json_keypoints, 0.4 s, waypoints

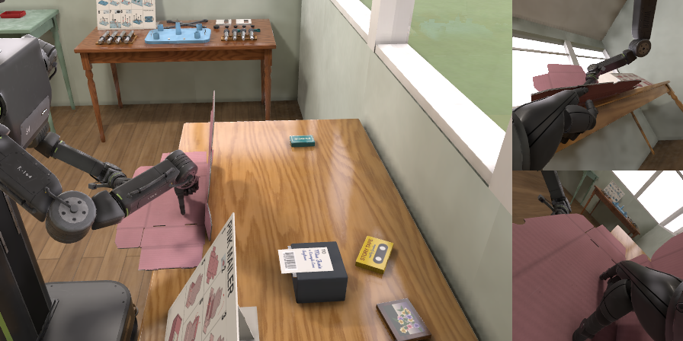R 486 -15 790, 0 0 -100, -4 100 0, 62, tips 13 -12 103, 13 89 104, 5 37 62, -9 34 55, -18 33 50. L 290 115 696, 39 -77 -51, -50 29 -81, 0, tips 22 -70 73, 23 -121 82, 5 -34 54, -8 -32 49, -20 -31 46. Base. Camera 664 -1099 1567, 3 85 -53, 100 -4 -1
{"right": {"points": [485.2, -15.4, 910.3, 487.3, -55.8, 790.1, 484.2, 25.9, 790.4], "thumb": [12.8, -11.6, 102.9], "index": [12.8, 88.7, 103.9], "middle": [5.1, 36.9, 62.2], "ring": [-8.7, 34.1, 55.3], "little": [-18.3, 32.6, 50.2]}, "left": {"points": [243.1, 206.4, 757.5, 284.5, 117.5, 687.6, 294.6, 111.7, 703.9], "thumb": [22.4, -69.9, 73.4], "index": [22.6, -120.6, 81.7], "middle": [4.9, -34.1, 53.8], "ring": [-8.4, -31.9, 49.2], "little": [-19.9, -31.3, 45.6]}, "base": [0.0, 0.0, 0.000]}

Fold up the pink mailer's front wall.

{"right": {"points": [485.7, -16.0, 902.8, 486.6, -48.7, 782.6, 484.7, 18.0, 782.9], "thumb": [15.0, -7.5, 104.2], "index": [13.2, 89.1, 103.7], "middle": [5.1, 36.9, 62.1], "ring": [-8.7, 34.1, 55.1], "little": [-18.0, 32.7, 50.5]}, "left": {"points": [277.5, 222.7, 813.8, 283.7, 128.5, 739.0, 296.2, 120.7, 752.5], "thumb": [23.0, -70.0, 73.3], "index": [22.8, -120.6, 81.6], "middle": [4.9, -32.7, 54.3], "ring": [-8.7, -31.7, 49.7], "little": [-19.9, -30.8, 46.1]}, "base": [0.6, 0.0, 0.000]}
